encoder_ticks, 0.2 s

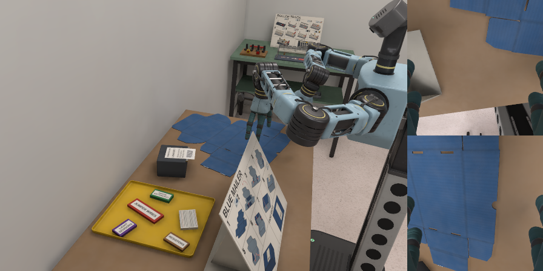R joints 93 21 -89 129 75 -98 -66, 346 -20 160, 34 -5 -94, -93 12 -34, 112, tips 19 -66 131, 19 66 131, -19 66 131, -19 -66 131. L joints 103 66 -90 120 101 -97 145, 403 245 207, 0 0 -100, 0 -100 0, 112, tips 19 66 131, 19 -66 131, -19 -66 131, -19 66 131. Torso joints 665. Base. Camera 95 1328 795, 38 -78 -49, -89 -46 4
3106,2289,1034,3516,2905,930,1300,112,19,-66,131,19,66,131,-19,66,131,-19,-66,131,3221,2796,1021,3412,3192,940,3696,112,19,66,131,19,-66,131,-19,-66,131,-19,66,131,665,0,0,2048

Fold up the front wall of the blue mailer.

3101,2276,1019,3507,2885,935,1306,94,19,-54,131,19,54,131,-19,54,131,-19,-54,131,3190,2727,1004,3364,3163,976,3700,107,19,61,131,19,-61,131,-19,-61,131,-19,61,131,664,0,0,2048
